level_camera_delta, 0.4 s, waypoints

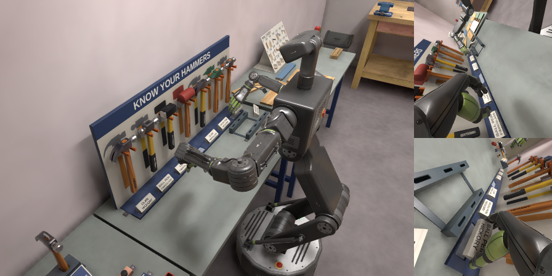R 169 1120 1717, -34 92 20, -53 -1 -85, 96, tips 15 -7 124, 21 104 125, 4 103 126, -13 98 121, -28 98 106. L -90 986 1031, -29 94 18, -54 0 -84, 29, tips 15 -25 124, 24 -69 125, 6 -69 125, -9 -40 66, -21 -39 59. Base. Camera 1186, -1 62 78, 100 2 0

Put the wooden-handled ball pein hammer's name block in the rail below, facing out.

R493514505500500500485t501525503i499479504m500489501r500500500l500500500 L500500500500500500499t500501500m500500500r500500500l500500500 B500500500
